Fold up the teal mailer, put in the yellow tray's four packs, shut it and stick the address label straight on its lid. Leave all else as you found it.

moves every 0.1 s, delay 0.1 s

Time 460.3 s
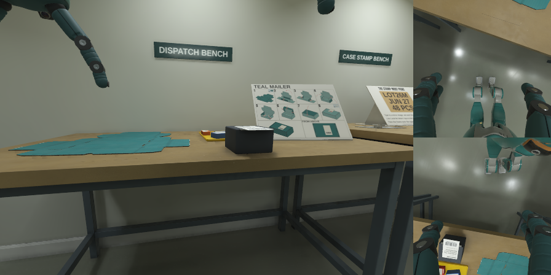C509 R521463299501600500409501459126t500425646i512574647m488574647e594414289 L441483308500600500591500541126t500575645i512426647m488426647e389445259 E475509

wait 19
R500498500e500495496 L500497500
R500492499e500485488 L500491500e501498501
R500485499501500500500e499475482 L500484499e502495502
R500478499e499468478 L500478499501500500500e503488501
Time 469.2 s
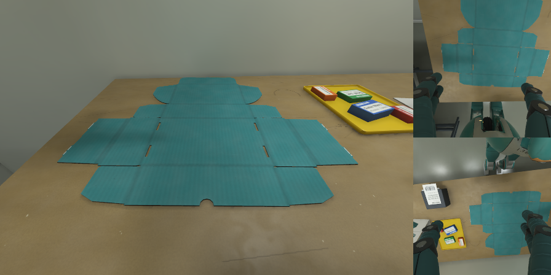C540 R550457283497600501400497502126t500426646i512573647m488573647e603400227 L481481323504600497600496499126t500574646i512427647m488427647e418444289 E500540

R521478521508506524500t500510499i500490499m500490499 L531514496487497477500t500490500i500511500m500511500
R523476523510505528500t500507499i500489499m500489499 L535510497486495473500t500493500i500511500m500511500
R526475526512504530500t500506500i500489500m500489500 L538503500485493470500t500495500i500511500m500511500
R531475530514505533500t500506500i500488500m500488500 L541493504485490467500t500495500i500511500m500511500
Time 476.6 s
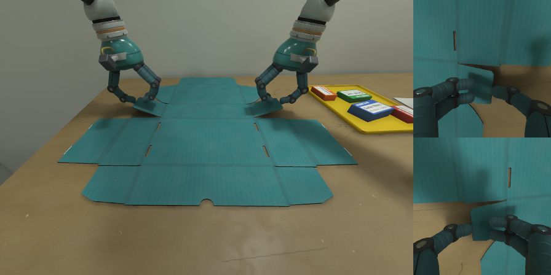C540 R544548348487599501401487502023t500478631i512517631m488517631e591475285 L456546350513599500401513501023t500522631i512482630m488482630e411479287 E500540

R469483500 L532482500
R464490500t500505499 L536489500e520493509
R461496500 L538495500t500498501e523495509
R461503500t500499502 L537502500e526500507
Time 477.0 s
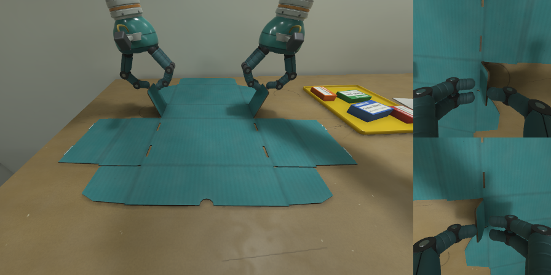C540 R533540348486599501401486501015t500485626i512517631m488517631e585471289 L468538350514599500401514502016t500515626i512482630m488482630e417475290 E500540

R464509500500500501500t500497504 L535509500500500499500t500502503
R472517501500500505500t500496504 L529517500500500495500t500504504
R480525500500500509500t500495504 L521524499500500491500t500505504
R488526500500500511500t500496502 L512526499500500489500t500505503
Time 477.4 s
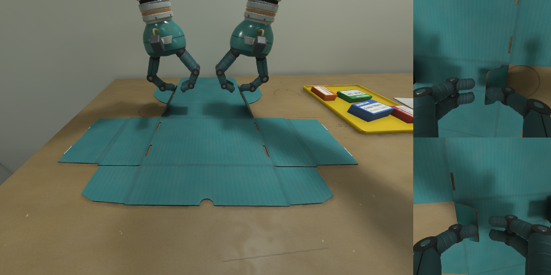C540 R518543348483599500401483501016t500484628i512518631m488518631e575473291 L483541350517599499401517502016t500515628i512482630m488482630e427477292 E500540

R493522501501500510500t500497502 L507523500501499489500
R497517500501500508500t500497501 L503517500501499492500t500503501
R499512500500500506500 L500512500500500494500
R501507500500500504500 L500507500
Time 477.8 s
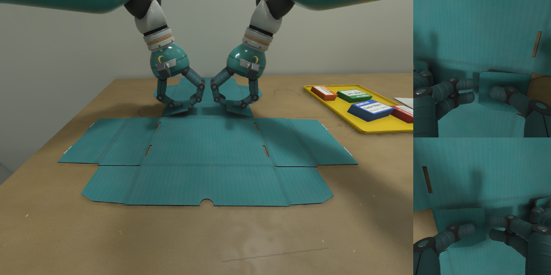C540 R514553348470595501405470501020t500481631i512518631m488518631e576482289 L487550349530595500405530501020t500519630i512482630m488482630e426485289 E500540

R500504500500500502500t500499500 L500504500500500498500t500501500
R500503500t500499500 L500503499
R500504500 L500504500
hold
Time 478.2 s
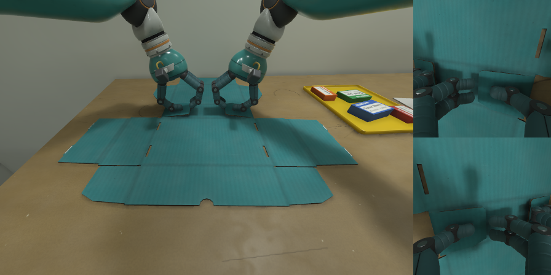C540 R514554348466594501406466501020t500480629i512518631m488518631e576484288 L487552350534594500406534501021t500520630i512482630m488482630e425487289 E500540

R500501500t500499501 L500501500t500501501
R502493500500500499500 L498493500499500501500
R505483500500500497500 L495483500500500503500
R509473500500500496500e507479503 L491473500500500505500t500500501
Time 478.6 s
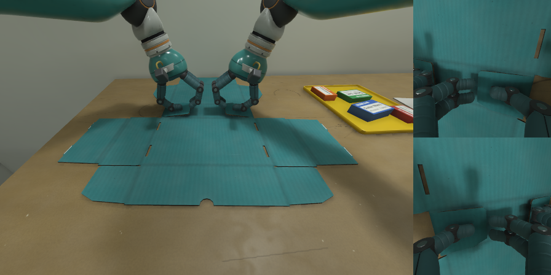C540 R515553348467594500406467501020t500480629i512518631m488518631e577483288 L486551349533594499406533501021t500520630i512482630m488482630e425486289 E500540

R512470499500500494500 L488470500500500506500
R517470497499500492500t500501500 L483470499500500508500
R521473494499500490500 L479473495500500510500t500499499e488476502
R528482486500500491500 L472482486500500509500
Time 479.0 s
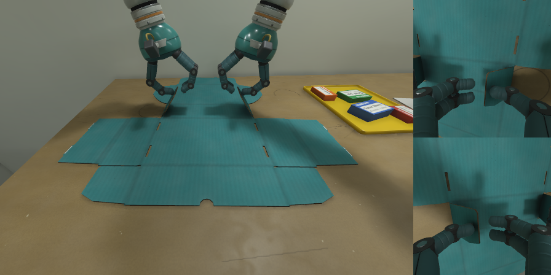C540 R520541348475597501403475501020t500480630i512518631m488518631e580474289 L481539349525597500403525501021t500520630i512482630m488482630e421478290 E500540

R534493474500500494500 L466492475500500506500
R538503457499500496500 L461501459499500503500
R538504444e556491471 L461503445499500502500
R531508438e551492469 L468508439
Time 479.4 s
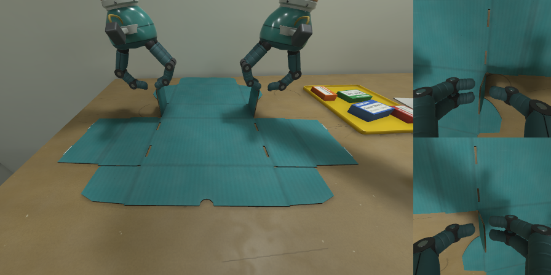C540 R534537337485599501401485501020t500481630i512518631m488518631e595469284 L466535338515599500401515501020t500519629i512482630m488482630e405473285 E500540

R523512437e542496469 L476512438
R517519436499500499500e534501471 L483518437
R513521438e528502473 L486520438
R509523444e521505478 L490522444
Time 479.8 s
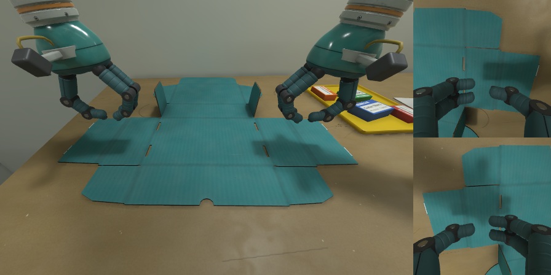C540 R545542310486599501401486502020t500481630i512518631m488518631e615466270 L455539312514599501401514501020t500519629i512482630m488482630e385473272 E500540

R505518457 L494518457
R503511475 L497511475
hold
hold
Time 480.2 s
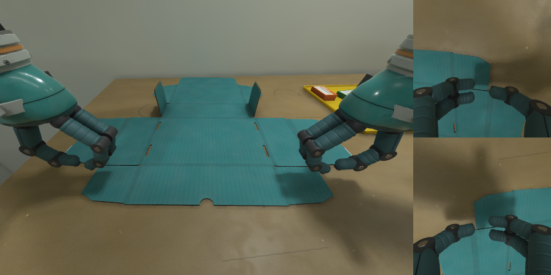C540 R548549291486599501401486502020t500481630i512518631m488518631e621468263 L451547293514599500401514501020t500519629i512482630m488482630e377475263 E500540

hold
R500508500 L500508499
R500515500 L500515498
R500518500 L501518498
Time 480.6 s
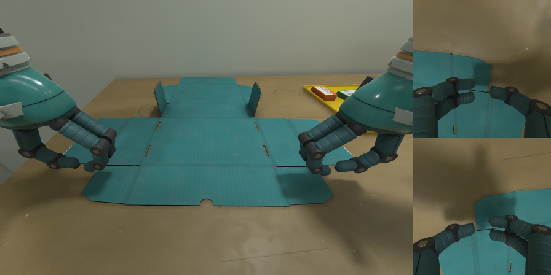C540 R548550291486599500401486502020t500481630i512518631m488518631e621469263 L451548293514599499401514501020t500519629i512482630m488482630e377475263 E500540

R499515501 L501516499501500500500
R499511500 L500512499
R500507500 L500507499
R498503500 L502503500
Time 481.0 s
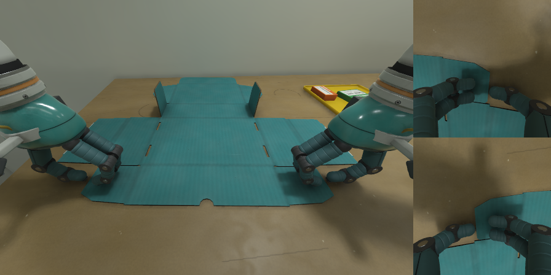C540 R548557291486599500401486501020t500481630i512518631m488518631e620473264 L452555292514599500401514501020t500519629i512482630m488482630e378479263 E500540

R497502500 L504501500
R495501500 L505500501e504498505
R494501500 L505499501
R495501500
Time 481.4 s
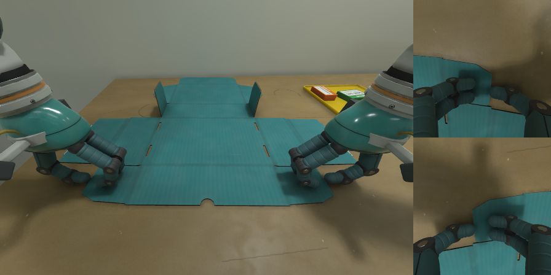C540 R547557291487599500401487502020t500481629i512518631m488518631e620474264 L453556292514599500401514501021t500520630i512482630m488482630e379480264 E500540

R496500500 L503499500
R497498500500499501500 L502498500t500497499
R497496500t500503500 L502495500t500496498
R497493500t500504499 L503491500t500495498
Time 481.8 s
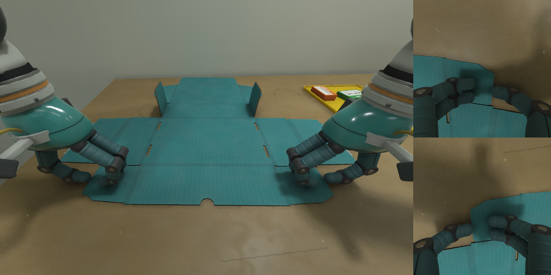C540 R546557291487599500401487501022t500478630i512518631m488518631e619474265 L453555292514599500401514501023t500522631i512482630m488482630e379479264 E500540

R496488500t500505498 L504488500
R494484500t500506498 L505484500t500494497
R491481500t500507497 L508481500
R486478500 L513478500t500493497
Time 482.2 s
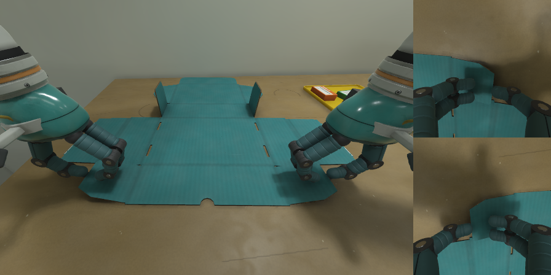C540 R545553291487599500401487501023t500477631i512518631m488518631e619471265 L454550292513599500401513501023t500522631i512482630m488482630e379477265 E500540

R481477500t500508496 L518477500t500493497
R474478500 L525479500
R468482500t500508497 L530483500t500494499
R463489500t500507499e475501523 L534489500
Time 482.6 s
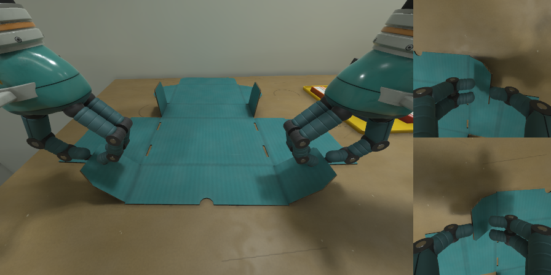C540 R540543291487599501401487501020t500480628i512518631m488518631e616468269 L460541292513599500401513501019t500518627i512482630m488482630e382474269 E500540

R461496499t500503501e471504524 L537494500t500499502
R462503499t500499503e469509523 L537502500
R465509500500500501500t500497504 L536509499500500499500t500502502
R472517500500500505500t500496504 L528518499500500495500t500503502
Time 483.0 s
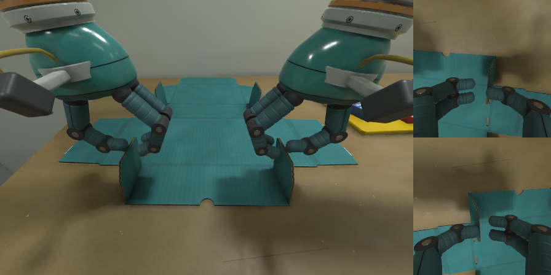C540 R524540291486599500401486501013t500488626i512518631m488518631e605470278 L475538292514599500401514501015t500514627i512482630m488482630e394477279 E500540

R479524500500500509500t500494504 L520524500500500491500t500505503
R487526500500500511500t500495503 L512526500500500489500t500505503
R493523500501500511500t500496502 L507522499500500489500t500504502
R498517500501500509500t500497501 L502517500500500491500
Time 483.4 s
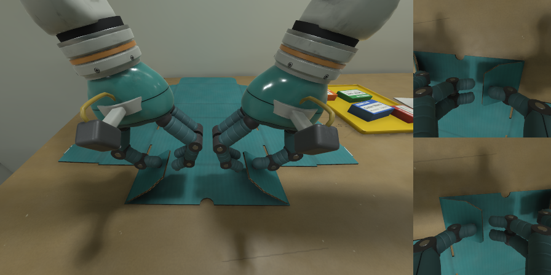C540 R514549291476597500403476501018t500483630i512518631m488518631e601478279 L485547292524597499403524501019t500518630i512482630m488482630e398485279 E500540

R500512500500500506500t500497501 L500512500500500494500
R500507501500500504500t500498500 L499507500501500496500
L500504500
R500503500500500501500 L500502500t500501500
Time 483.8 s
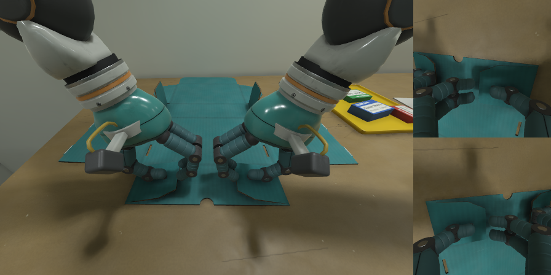C540 R513554291467594500406467501019t500481629i512518631m488518631e604483276 L486552292533594500406533501020t500519630i512482630m488482630e394490274 E500540

L500502500
R500503500
R500502500t500498502 L500500500
R502494500500500499500 L498492500499500501500
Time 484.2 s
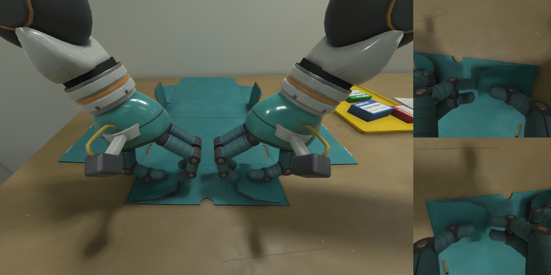C540 R513554291466594501406466501019t500481629i512518631m488518631e605483276 L486552292534594500406534501020t500519629i512482630m488482630e394490274 E500540

R505485500500500497500 L495483500499500503500
R508476501500500496500 L492475501500500504500t500501500
R511472500500500495500 L489473501500500506500
R514471501500500493500 L486471502500500508500t500500499
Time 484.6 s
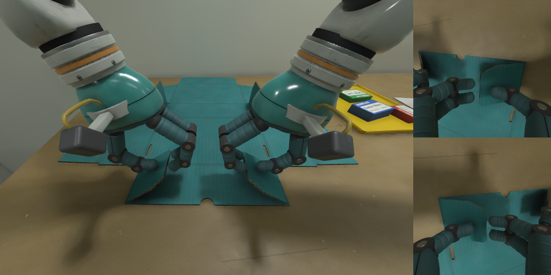C540 R516547291470596501404470501021t500479631i512518631m488518631e605479276 L483545292530596500404530501021t500520630i512482630m488482630e393486275 E500540

R518472503499500491500t500501499 L482472504500500509500t500499499
R525479507499500491500t500502499 L475479507500500508500e492475500
R533489510500500493500 L467490511500500507500t500499500
R545497518500500495500e523484482 L455497519500500505500
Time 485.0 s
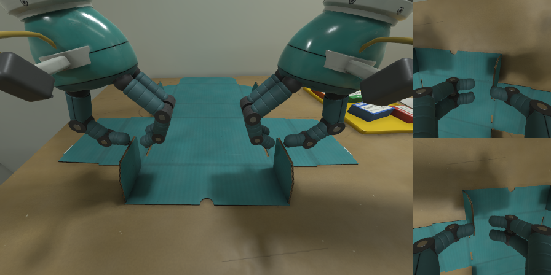C540 R526537293482598500402482501020t500480630i512518631m488518631e607469276 L474535294518598500402518501021t500520629i512482630m488482630e392476277 E500540

R554501525500500497500e527485477 L447501526499500503500
R555505530 L445506530
R552512531 L447512531500500501500
R551517533 L449518534
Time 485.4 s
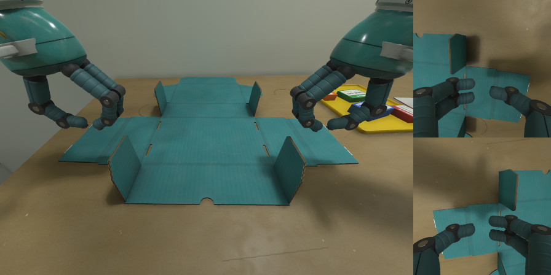C540 R548538304486599500401486501019t500481630i512518631m488518631e618463267 L452536305514599499401514501020t500519629i512482630m488482630e381470269 E500540

R549523533 L452524533
R541525529500500499500 L460525529
R530521523 L469521523
R516513513 L483513513
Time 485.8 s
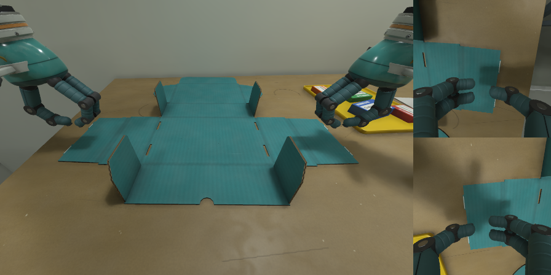C540 R567547317486599500401486501019t500481630i512518631m488518631e622466263 L433545319514599500401514501020t500519629i512482630m488482630e377472264 E500540

R505504505
hold
hold
hold
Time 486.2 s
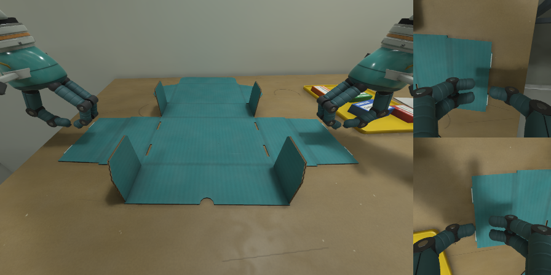C540 R570549319486599500401486501019t500481630i512518631m488518631e621468263 L430547321514599500401514501020t500519629i512482630m488482630e377473264 E500540

hold
R500508500 L501507501
R500515501 L501515502
R501518501 L501518502
R500515501 L500515503
